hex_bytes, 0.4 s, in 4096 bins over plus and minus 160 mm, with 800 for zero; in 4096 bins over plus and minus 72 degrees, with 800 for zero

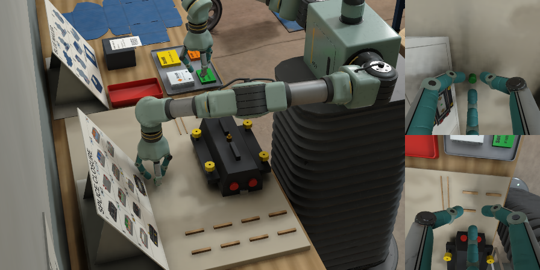R -39 1124 1754, 0 100 0, 99 0 -17, 36, tips 0 -26 146, 23 13 146, -22 14 147. L -168 1245 1366, 0 100 0, 70 0 71, 30, tips 0 23 147, 19 -11 147, -20 -12 146. Base. Camera 1291, -2 62 78, 100 2 0

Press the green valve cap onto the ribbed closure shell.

800800800800800800BE58008008008008008008008008007FF7FA841800800800E048007BD8007CD82A80183481D801800800800
